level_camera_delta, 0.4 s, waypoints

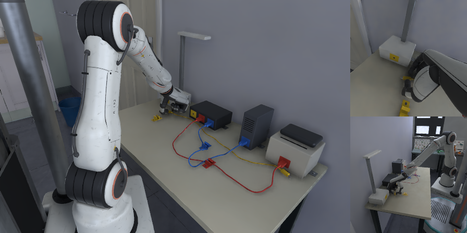R -17 529 1011, -19 95 24, 79 0 61, 10, tips 24 44 154, 25 89 157, 9 62 105, -14 57 94, -30 56 85. Base. Camera 530, 1 48 88, 100 -2 0

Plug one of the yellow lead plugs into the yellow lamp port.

R500508500500500500499t500500500i500500499m500500500r500500500l501500500
